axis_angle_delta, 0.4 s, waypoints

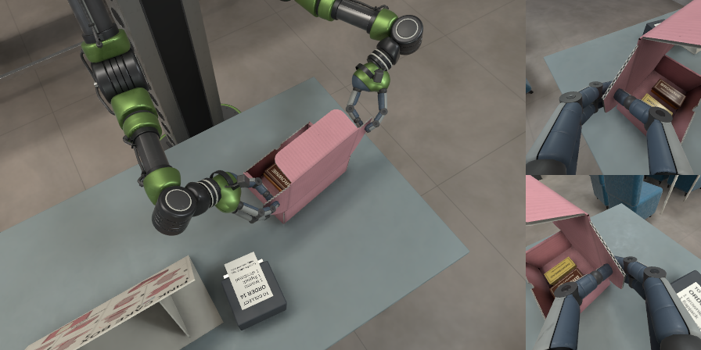R 622 -165 176, 53 63 -58, 77 -64 1, 0, tips 0 -9 144, 12 4 145, -12 10 146. L 614 152 176, 54 -61 -58, -75 -66 0, 0, tips 0 9 144, 12 -4 145, -12 -10 146. Base. Camera 927 -395 1004, -40 28 -87, 64 77 -4

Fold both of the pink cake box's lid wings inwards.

right position: -2.0 0.6 -0.1; rotation: -0.10 0.11 -0.99 16.0; thumb: 0.0 2.2 -1.3; index: 0.0 -1.6 -0.9; middle: 0.0 -2.0 -1.0
left position: -1.9 -0.7 -0.2; rotation: 0.09 0.11 0.99 15.9; thumb: 0.0 -2.3 -1.4; index: 0.0 1.5 -0.9; middle: 0.0 2.1 -1.0
base: 0.0 0.0 0.0
